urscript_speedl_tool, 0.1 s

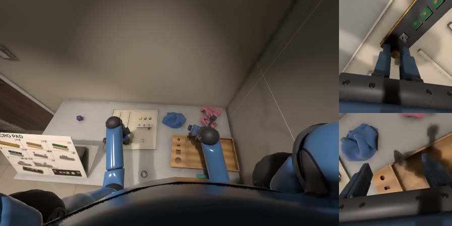R 163 678 310, 2 87 50, 92 18 -34, 94. L -281 799 305, 0 100 0, -50 0 87, 21. Base. Camera 840, 0 84 54, 100 0 0

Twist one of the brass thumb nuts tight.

speedl(in_tool([0.000, 0.000, 0.000, 0.00, 0.00, 0.00]), a=5) # right
rq_move(0) # right
speedl(in_tool([0.004, -0.003, 0.003, 0.00, 0.01, -2.09]), a=5) # left
rq_move(228) # left
set_base([0.000, 0.000, 0.00])
